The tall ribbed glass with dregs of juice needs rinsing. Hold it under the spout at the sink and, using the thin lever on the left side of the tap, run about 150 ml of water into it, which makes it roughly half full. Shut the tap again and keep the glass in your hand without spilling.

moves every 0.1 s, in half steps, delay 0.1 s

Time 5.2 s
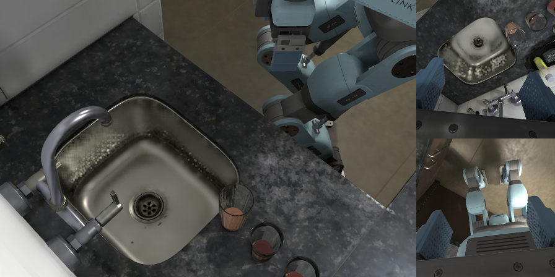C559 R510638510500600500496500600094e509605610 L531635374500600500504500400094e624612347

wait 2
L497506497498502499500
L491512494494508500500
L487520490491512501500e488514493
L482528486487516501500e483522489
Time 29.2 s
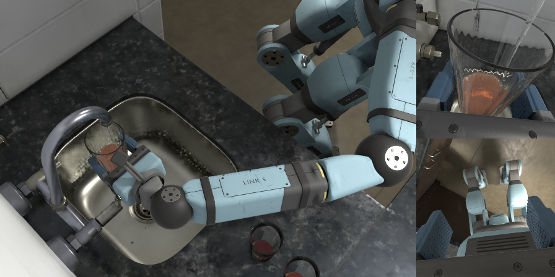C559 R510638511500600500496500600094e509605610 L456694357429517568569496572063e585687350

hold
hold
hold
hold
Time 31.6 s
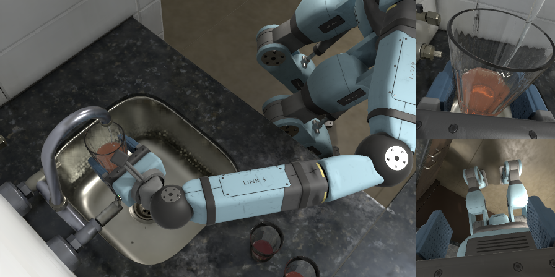C559 R510638511500600500496500600094e509605610 L456694357429517568569496572063e585687350

hold
hold
hold
hold
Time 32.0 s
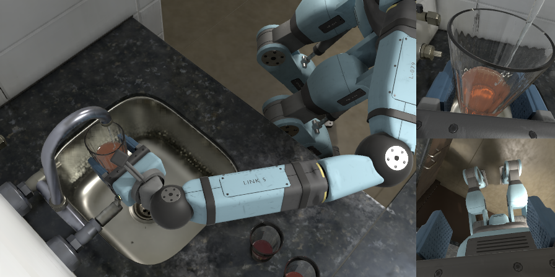C559 R510638511500600500496500600094e509605610 L456694357429517568569496572063e585687350

hold
hold
hold
hold
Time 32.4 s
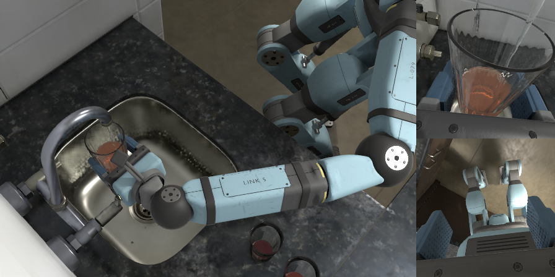C559 R510638511500600500496500600094e509605610 L456694357429517568569496572063e585687350

hold
hold
hold
hold
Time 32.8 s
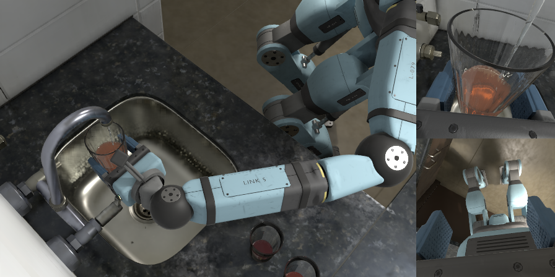C559 R510638511500600500496500600094e509605610 L456694357429517568569496572063e585687350

hold
hold
hold
hold
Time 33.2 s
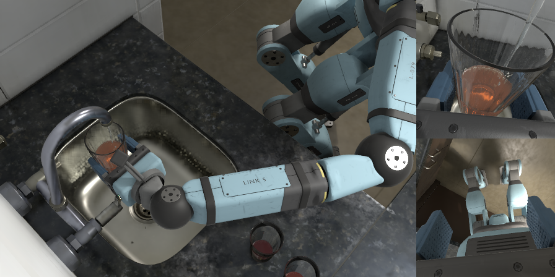C559 R510638511500600500496500600094e509605610 L456694357429517568569496572063e585687350

hold
hold
hold
hold
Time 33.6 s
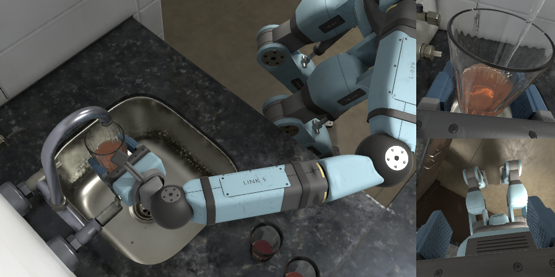C559 R510638511500600500496500600094e509605610 L456694357429517568569496572063e585687350

hold
hold
hold
hold
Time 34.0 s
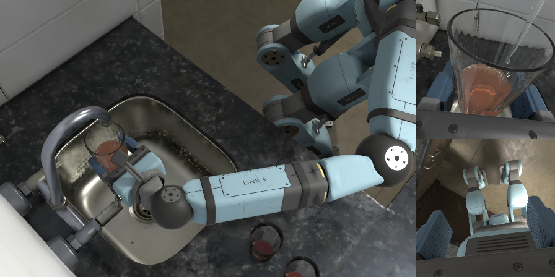C559 R510638511500600500496500600094e509605610 L456694357429517568569496572063e585687350

hold
hold
hold
hold
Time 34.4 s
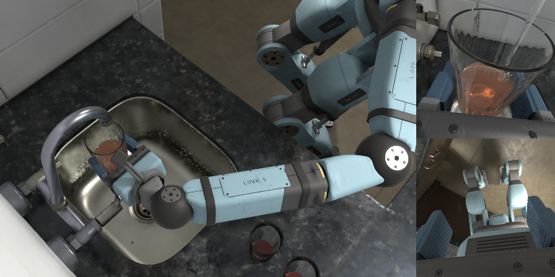C559 R510638511500600500496500600094e509605610 L456694357429517568569496572063e585687350

hold
hold
hold
hold
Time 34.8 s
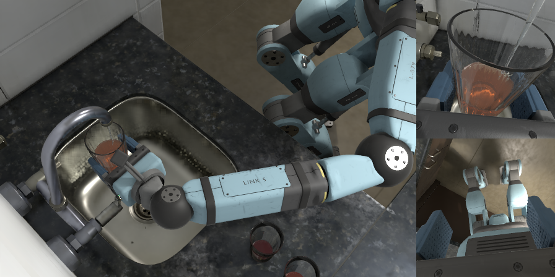C559 R510638511500600500496500600094e509605610 L456694357429517568569496572063e585687350

hold
hold
hold
hold
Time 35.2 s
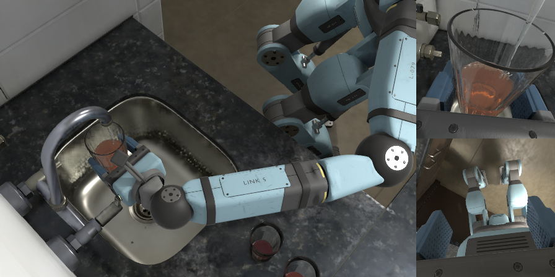C559 R510638511500600500496500600094e509605610 L456694357429517568569496572063e585687350

hold
hold
hold
hold
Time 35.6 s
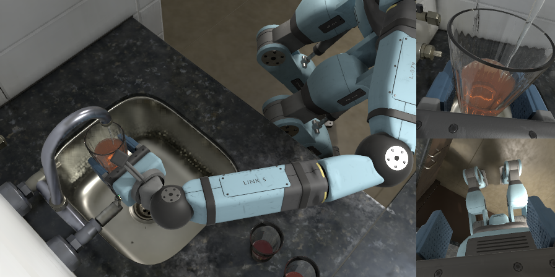C559 R510638511500600500496500600094e509605610 L456694357429517568569496572063e585687350

hold
hold
hold
hold
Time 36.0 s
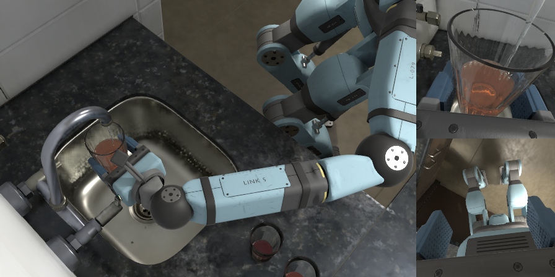C559 R510638511500600500496500600094e509605610 L456694357429517568569496573063e585687350

hold
hold
hold
hold
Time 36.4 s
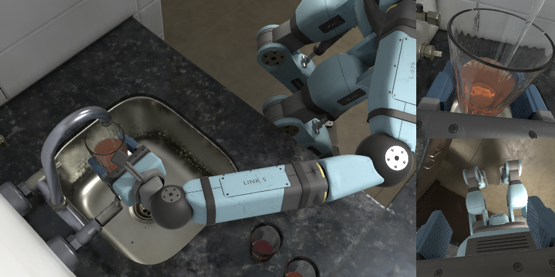C559 R510638511500600500496500600094e509605610 L456694357429517568569496572063e585687350

hold
hold
hold
hold
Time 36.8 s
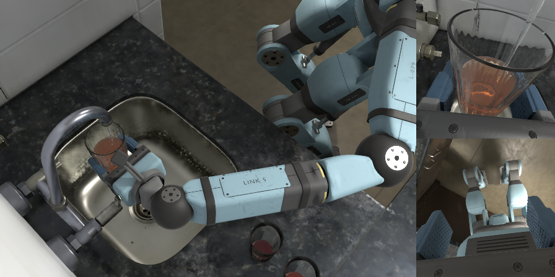C559 R510638511500600500496500600094e509605610 L456694357429517568569496573063e585687350

hold
hold
hold
hold
